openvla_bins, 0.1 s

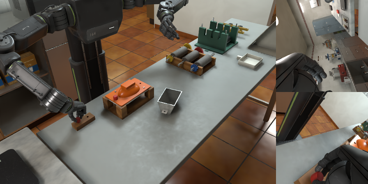R -264 114 1069, 4 80 59, 41 -55 72, 14, tips 13 25 104, 20 51 105, 5 52 105, -8 34 52, -17 33 47. L 157 -234 1048, 57 73 -37, 68 -18 71, 25, tips 13 -20 104, 18 -59 105, 4 -58 106, -10 -59 102, -23 -60 92. Base. Camera 761, -4 -80 -59

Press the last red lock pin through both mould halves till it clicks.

128 120 122 128 128 128 0 128 128 128 128 128 128 128 128 128 128 128 128 128 128 128 128 128 128 128 128 128 81 128 128 128 128 128 128 128 128 128 128 128 128 128 128 128 128 128 128
